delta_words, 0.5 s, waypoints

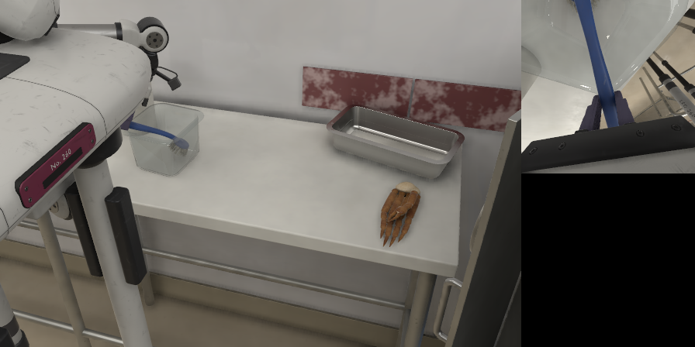R -340 647 1139, -40 91 -14, 33 0 -94, 24. Camera 788, -1 58 82, 100 2 0

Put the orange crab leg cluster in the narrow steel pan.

R right 0 tipaway 0 open 24
